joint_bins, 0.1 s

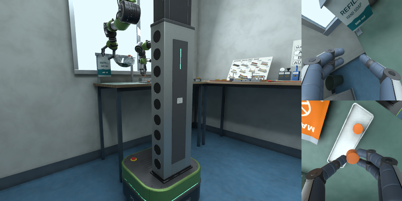R joints -27 -9 93 -39 -82 -92, 392 -138 904, -3 0 -100, -55 83 2, 18, tips 0 -17 144, 12 18 146, -12 17 146. L joints -5 -20 121 18 -80 44, 464 182 1047, 73 15 -66, -39 -70 -59, 32, tips 0 25 146, 12 -24 147, -12 -24 147. Torso joints 836. Base. Camera -779 665 864, 79 -59 -15, -60 -80 -1

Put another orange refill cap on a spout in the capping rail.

129 134 133 132 126 113 7 128 128 128 128 128 128 128 128 128 128 128 128 128 128 128 63 128 128 128 128 128 128 128 128 128 128 128 128 128
